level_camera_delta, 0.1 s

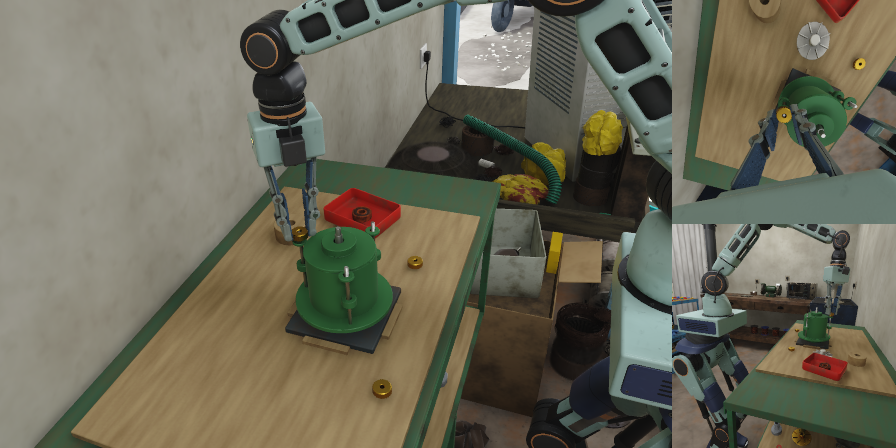R -94 504 733, 0 100 0, 96 0 27, 24. Base. Camera 683, -4 57 82, 100 7 0

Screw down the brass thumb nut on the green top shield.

R501501498500558500489 B500500500
